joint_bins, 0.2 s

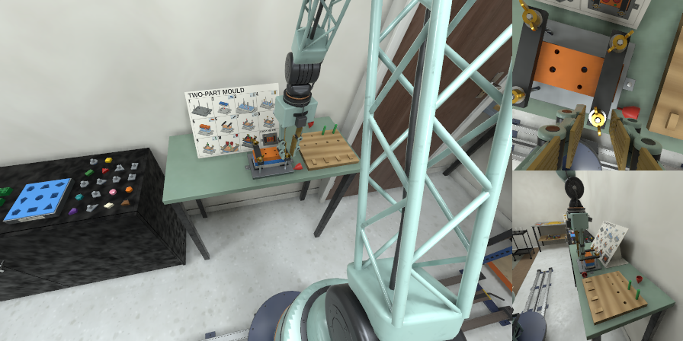R joints 5 30 125 1 25 -13, 628 -54 124, 0 0 -100, 13 -99 0, 35. Torso joints 161. Camera 56 195 726, 63 -13 -76, -20 -98 0

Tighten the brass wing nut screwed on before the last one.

128 128 128 128 128 128 51 128
